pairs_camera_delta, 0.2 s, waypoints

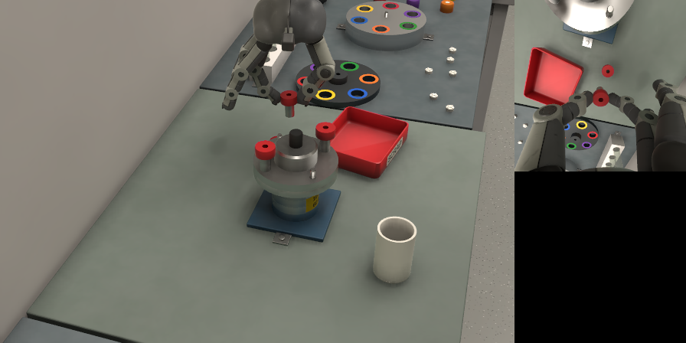R 53 -131 1154, 3 80 60, -99 -5 11, 23, tips 0 -23 175, 30 98 175, 0 23 177, -30 95 176. Camera 711, -2 -79 -61

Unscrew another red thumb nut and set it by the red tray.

position x=-1 y=+19 z=+36 rotation rx=+0.8 ry=+5.8 rz=+4.8 grip=-15 thumb thumb_x=+0 thumb_y=+13 thumb_z=-5 index index_x=+0 index_y=-3 index_z=+1 middle middle_x=+0 middle_y=-20 middle_z=-7 ring ring_x=+0 ring_y=+0 ring_z=+0
